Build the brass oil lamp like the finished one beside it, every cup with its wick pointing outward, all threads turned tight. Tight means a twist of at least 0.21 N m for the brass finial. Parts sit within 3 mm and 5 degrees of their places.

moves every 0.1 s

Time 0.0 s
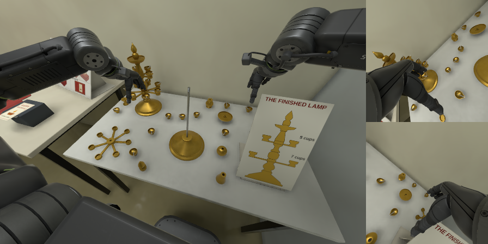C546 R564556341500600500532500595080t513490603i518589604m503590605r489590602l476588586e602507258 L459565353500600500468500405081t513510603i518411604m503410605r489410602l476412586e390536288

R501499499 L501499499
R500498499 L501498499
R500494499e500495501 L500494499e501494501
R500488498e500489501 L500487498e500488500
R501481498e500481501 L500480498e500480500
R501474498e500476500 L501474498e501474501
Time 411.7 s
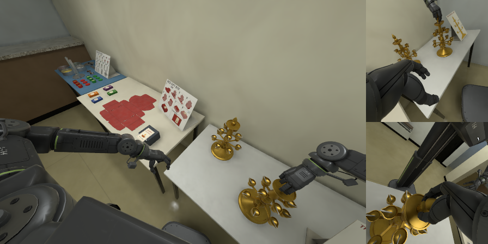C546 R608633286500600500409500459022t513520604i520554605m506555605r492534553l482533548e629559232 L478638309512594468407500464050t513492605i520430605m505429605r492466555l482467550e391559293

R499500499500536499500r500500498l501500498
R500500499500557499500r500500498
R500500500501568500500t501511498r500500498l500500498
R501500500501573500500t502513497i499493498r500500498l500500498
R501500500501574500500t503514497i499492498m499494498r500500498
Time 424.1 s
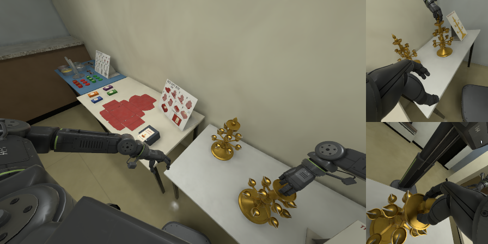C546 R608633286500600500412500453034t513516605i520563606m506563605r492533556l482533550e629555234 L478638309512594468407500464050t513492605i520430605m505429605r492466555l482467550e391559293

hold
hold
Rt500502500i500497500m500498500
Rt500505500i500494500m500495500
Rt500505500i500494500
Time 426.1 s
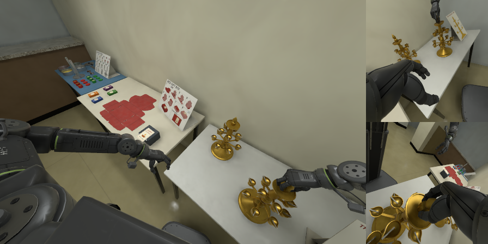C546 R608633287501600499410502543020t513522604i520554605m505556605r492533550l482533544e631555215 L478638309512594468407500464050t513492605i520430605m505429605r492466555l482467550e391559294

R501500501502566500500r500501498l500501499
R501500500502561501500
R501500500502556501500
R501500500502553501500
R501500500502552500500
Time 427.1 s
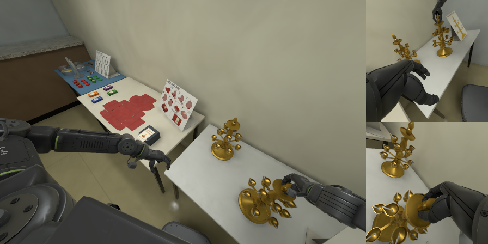C546 R608633287499600498553502585020t513522604i520554605m505556605r492534548l482534543e631557207 L478638309512594468407500464050t513492605i520430605m505429605r492466555l482467550e392559293

R502499499502551497500e502507544
R502499499501529497500
hold
hold
hold
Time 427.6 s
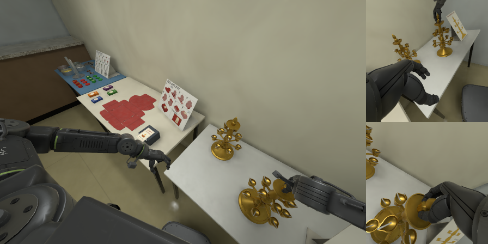C546 R608633287500600500584500554020t513522605i520554605m505556605r492534548l482534543e631558218 L478638309512594468407500464050t513492605i520430605m505429605r492466555l482467550e392559293

hold
Rt500508498i499496499m500497499
Rt499500500i500499500m500499500
Rt500499500i500501500m500501500
Rt500499500i500502500m500502500
Rt500499500i500503500m500503500
Rt500498500i500503500m500503500
Rt500496500i500507500m500505500r500500502l500500501
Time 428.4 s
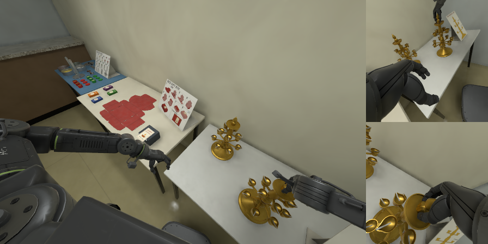C546 R609633287501600500584500554027t513518605i520557606m505559605r492534548l482534543e631558219 L478638309512594468407500464050t513492605i520430605m505429605r492466555l482467550e391559293

Rt500496500r500499503l500499504
Rt500498500r500499503
Rr500500505
R499499499500488500500t500501500r500501503
R499500499500467501500r500501503l500500501
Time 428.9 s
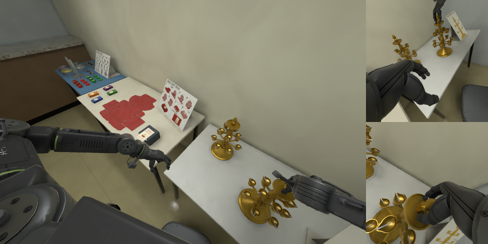C546 R609633287501600500583500556035t513515605i520563606m505563605r492534553l482533547e631558218 L478638309512594468407500464050t513492605i520430605m505429605r492466555l482467550e391559293

R499500499500446501500r500500502l500500501
R500500498500434501500l500500501
R500499497501432500500l500500501
R500498498501436500500l501500502
R500497500502441501500
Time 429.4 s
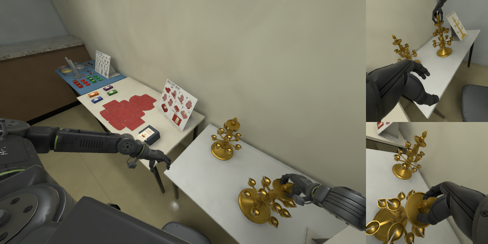C546 R608634286500600497516503599034t513516605i520563606m505563605r492534555l482533549e630556202 L478638309512594468407500464050t513492605i520430605m505429605r492466555l482467550e391559294

R500497501502445501500
R501497502503448501500
R501497501503446501500
R500497501502444502500e505498525
R498497501502438502500
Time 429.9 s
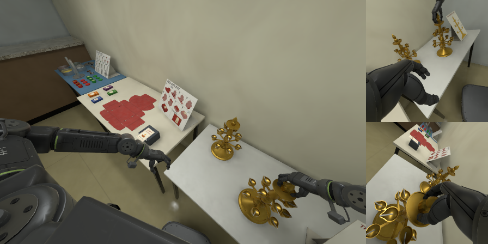C546 R609634286502600498444503583034t513516605i520563606m505563605r492534555l483533550e630555204 L478638309512594468407500464050t513492605i520430605m505429605r492466555l482467550e391559293

R498497501501433502500
R498497501501429502500
R497497500500427502500e499501559
R497498500500427502500
R498498499499427501500
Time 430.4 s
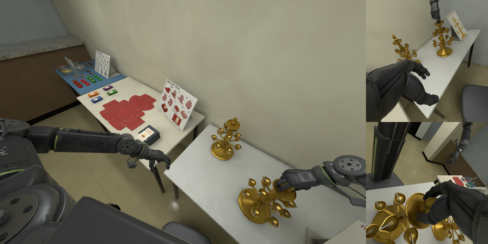C546 R608633286501600501400501502034t513516605i520563606m505563605r492534555l483533550e631555223 L478637309512594468407500464050t513492605i520430605m505429605r492466555l482467550e391559293

R499498499499443501500e491497550
R499498498498465500500
R500498498499484500500
R500499498
hold
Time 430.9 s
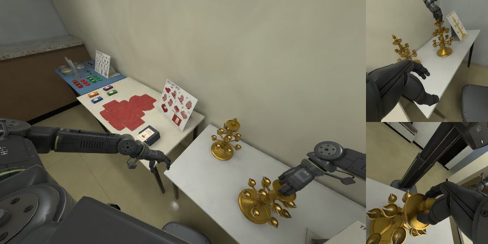C546 R608633286500600500412500453034t513516605i520563606m505563605r492534555l483533550e629555235 L478638309512594468407500464050t513492605i520430605m505429605r492466555l482467550e391559293

hold
Rt500505500i500495500m500496500
Rt500506500i500494500m500495500
Rt500506500i500494500m500495500
Rt500505500i500494500m500495500
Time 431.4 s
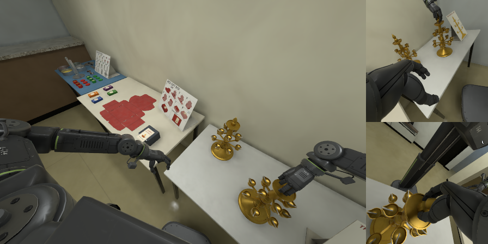C546 R608633286500600500412500453025t513520605i520558606m505558605r492534555l483533550e629555235 L478638309512594468407500464050t513492605i520430605m505429605r492466555l482467550e391559293

Rt499500500i500494500m500495500
Rt500503499i499498499m500499500
Rt500509498i499496499m500498499r500500499l500500499
Rt501516496i499495498m500496498r500500497l500500498
R499500500500507500500t502517495i499493498m500494497
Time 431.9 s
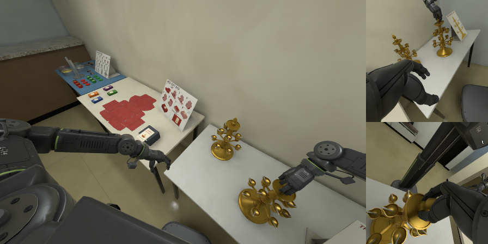C546 R608634286500600500412500453021t513522605i520555606m505557605r492534554l482533549e629555235 L478638309512594468407500464050t513492605i520430605m505429605r492466555l482467550e391559293

R499500499500527500500m500493497l500500498
R498500499500548500500t501516495i498491497m500492497r500500498l500500498
R499499499500564500500r500500498
R499499499500570500500i498492498r500500498l501500498
R500499500501573500500
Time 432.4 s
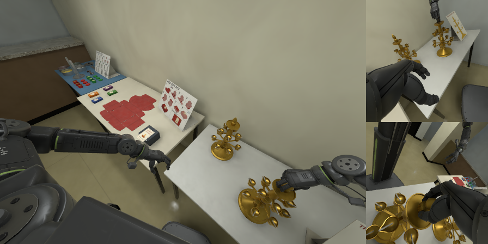C546 R608634286501600499402501522021t512522604i520555605m506556605r492533551l483533546e631556222 L478638309512594468407500464050t513492605i520430605m505429605r492466555l482467550e391559294

R500500500501572500500r500500498l500500498
R500500500501568500500
R501500500502563500500
R500500500502557501500t502516496r499501498l500501499
R500500500502553501500
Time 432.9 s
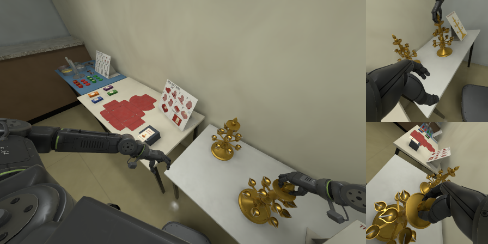C546 R609634287501600498457503590021t513522604i520555605m506556605r492534548l482534544e631555204 L478638309513594468407500464050t513492605i520430605m505429605r492466555l482467550e392559294

R500500500502551501500
R501500500502552500500
R501500500502555499500
R501500500502562499500r500501499l500501499
R502499500502568498500
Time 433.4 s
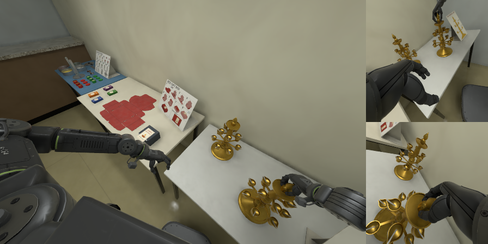C546 R608634287499600498531503595021t513523604i520555606m506557605r491535547l482535543e630556202 L478638309512594468407500464050t513492605i520430605m505429605r492466555l482467550e392559294

R502499500502572498500e505507551
R502499499502565498500
R502499499502544497500
R501499499501523497500
R501499499500509498500
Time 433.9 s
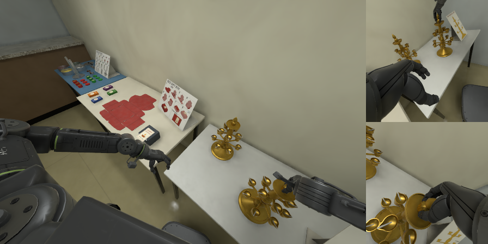C546 R609633286500600501584500555021t513522605i520555605m506556605r492535547l482535543e631558217 L478638309512594468407500464050t513492605i520430605m505429605r492466555l482467550e392559293

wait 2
Rt501514496i499493498m499494498r500501500
Rt500506498i500497499m500498499
Rt500499500i500501500m500501500r500499500
Rt500499500r500499500
Rt500499500i500502500m500502500
Rt500499500i500503500m500503500
